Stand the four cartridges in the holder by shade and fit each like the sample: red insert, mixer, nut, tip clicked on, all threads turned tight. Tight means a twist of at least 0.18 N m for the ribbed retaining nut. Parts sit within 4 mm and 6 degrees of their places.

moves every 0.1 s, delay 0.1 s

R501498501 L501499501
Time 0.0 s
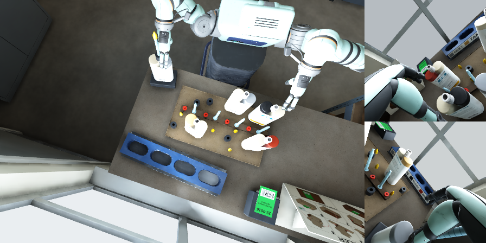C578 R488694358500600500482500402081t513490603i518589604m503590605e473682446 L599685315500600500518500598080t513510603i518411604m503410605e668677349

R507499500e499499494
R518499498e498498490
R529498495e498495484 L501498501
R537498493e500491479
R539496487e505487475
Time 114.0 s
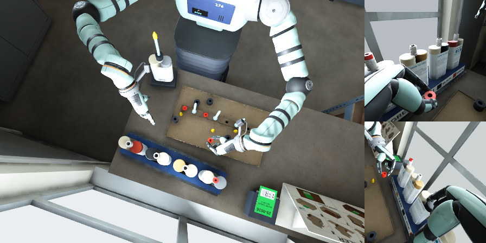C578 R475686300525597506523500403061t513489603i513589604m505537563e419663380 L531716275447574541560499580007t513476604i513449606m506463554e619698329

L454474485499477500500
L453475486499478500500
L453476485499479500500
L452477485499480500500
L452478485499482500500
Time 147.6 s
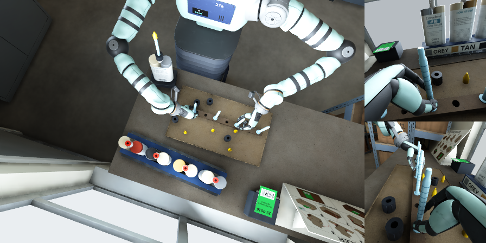C578 R518748317540582541571500430010t512524605i512556606m505537562e437696369 L571748301443582500500500600010t513477604i513445606m505463563e656687361

R499499502500501500500i501493500
Rt500506500i501493500 Lt500496500i500506500
Ri501494500 Lt500496500i501506500
R500498502t501505498i501494498 Lt500496500
Rt501510496i502490496m500500498 Lt500496499i501505498m500500499
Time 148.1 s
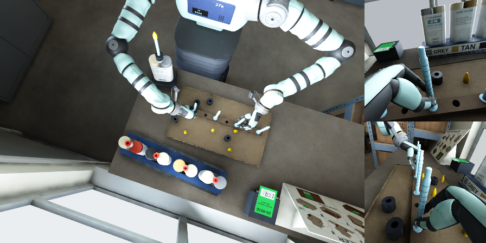C578 R518748317541582540571500429001t513529605i513549607m505537562e437696369 L572748301443582500500500600002t513472605i514452607m505463563e656687361

Rt501514494i502488494m500500497 Lt500492497i501509496m500500497
R499497501 L500498502t501488495i502513494
R499492501i502487495m500500497 L500493502i502512495m500500497
R500487501 L499487501t502487496i502512496m500500497
R499483500t502513496m500500497 L498483500e499487495
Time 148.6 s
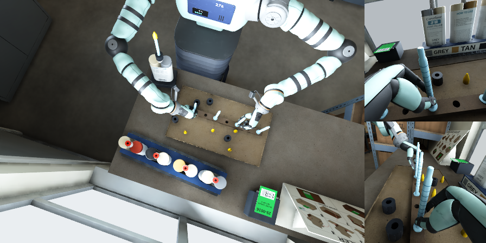C578 R518745317540582540571500429000t512531604i514549605m505537558e436694369 L572745301443582500500500600001t513472604i514453605m505463559e657685361

R496481497500502500500 L497481497500499500500m500500497e498486493
R491475491500507500500 L493475490500496500500
R485470484500511500500m500500498 L489469482499494500500
R480465477500515500500 L485465475500491500500i502513495m500500498
R477463474500519500500 L482462470500489500500
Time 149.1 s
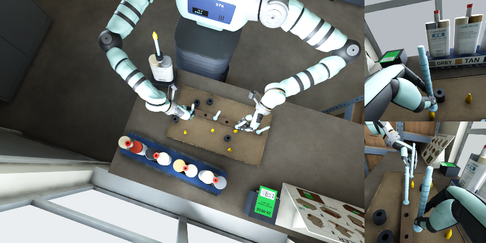C578 R513733311545582535561500421000t513531604i514549605m506537555e433687369 L568734294443582496493500600001t513471604i513453606m505463556e655681357

R475462472500523500500m500501498 L481462469500487500500
R474463471499525500500e492463502 L481462468499486500500m500499498
R474464471499526500500e496461501 L480463467499485500500
R475464471500526500500e501460501 L480464467500484500500
R475465471500527500500 L480464466499484500500
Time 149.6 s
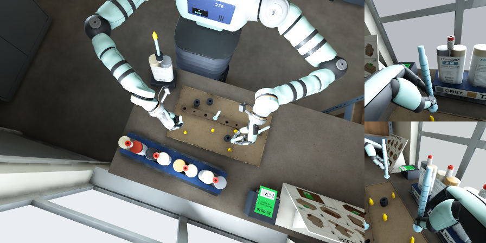C578 R500714293556582512520500402000t513531604i514549605m506538553e428668370 L558714275446582482468499595001t513471604i513453606m505462553e643683342

R474465470499527500500 L479465466499484500500
R474466470499526500500 L479466465499485500500
R474467469500526500500 L479466464499485500500
R474468468500524501500 L479468464499486500500
R475470468500521501500 L479470464499487500500
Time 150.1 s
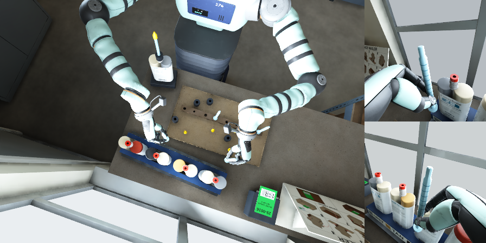C578 R486695275556582484472500404000t513531604i514549605m506538553e433649370 L547695255453582468443499582001t513471604i513453606m505462553e620680325

R477474471500517501500 L481474467499490500500
R480481475500513500500 L484481472499493500500
R486493483499508500500 L489492480499495500500
R493503492499504501500e510505492 L495502489499497499500
R498504497500502501500 L499503496e493499499
